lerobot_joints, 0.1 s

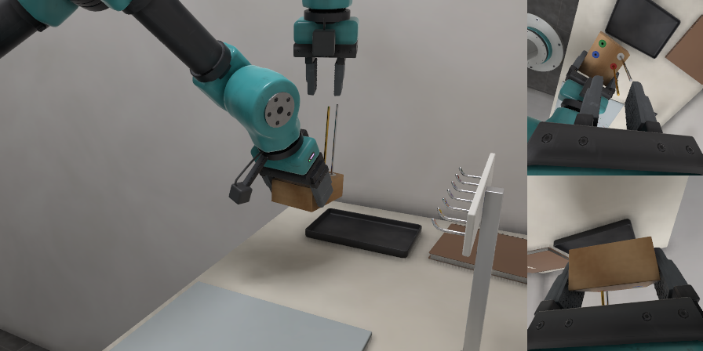R joints -21 50 90 -11 18 -19, 734 18 116, 37 39 -84, -72 70 1, 80. L joints -24 58 48 -26 85 -81, 778 46 281, 4 13 -99, 94 -33 0, 31. Camera 584 -741 392, 11 94 -31, 99 -12 -1
{"right_j1.pos": -20.7, "right_j2.pos": 50.2, "right_j3.pos": 90.4, "right_j4.pos": -11.2, "right_j5.pos": 17.7, "right_j6.pos": -19.0, "right_grip.pos": 85, "left_j1.pos": -24.2, "left_j2.pos": 57.9, "left_j3.pos": 47.6, "left_j4.pos": -25.9, "left_j5.pos": 84.8, "left_j6.pos": -80.8, "left_grip.pos": 33}

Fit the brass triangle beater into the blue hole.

{"right_j1.pos": -20.7, "right_j2.pos": 50.1, "right_j3.pos": 90.7, "right_j4.pos": -10.8, "right_j5.pos": 16.9, "right_j6.pos": -19.5, "right_grip.pos": 66, "left_j1.pos": -24.9, "left_j2.pos": 59.1, "left_j3.pos": 47.8, "left_j4.pos": -25.5, "left_j5.pos": 84.3, "left_j6.pos": -79.6, "left_grip.pos": 23}
